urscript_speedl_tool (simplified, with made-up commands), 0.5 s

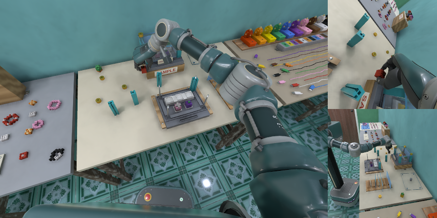R -98 452 527, -6 96 29, -98 -1 -20, 9, tips 15 30 124, 16 64 125, 7 44 63, -9 41 57, -21 41 51. Base. Head 3 57. Camera 545, 0 84 54, 100 0 0

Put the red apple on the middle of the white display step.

speedl(in_tool([0.118, -0.119, -0.090, -0.04, 0.00, -0.10]), a=5)
rq_move(255)
set_thumb([0.000, 0.000, 0.000])
set_index([0.000, 0.000, 0.000])
set_middle([0.000, 0.002, -0.001])
set_ring([-0.001, 0.005, -0.003])
set_little([0.000, 0.000, 0.000])
set_base([0.000, 0.000, 0.000])
set_head([0.00, 0.00])
